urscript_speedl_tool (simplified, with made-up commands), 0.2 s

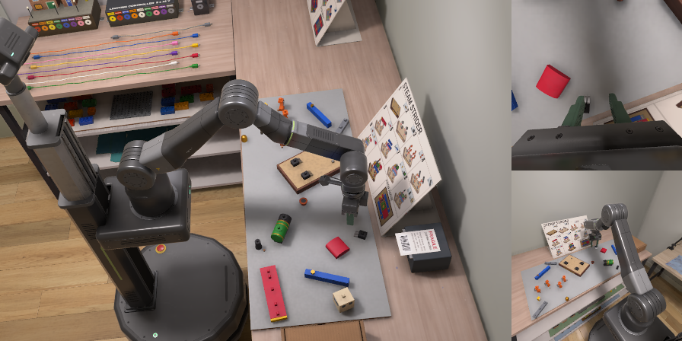R 124 1477 995, -1 100 0, 27 0 96, 42. Base. Camera 1548, -9 77 63, 99 12 0

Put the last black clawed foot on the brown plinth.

speedl(in_tool([-0.140, -0.111, 0.063, 0.00, -0.01, 0.58]), a=5)
rq_move(157)
set_base([0.000, 0.000, 0.00])
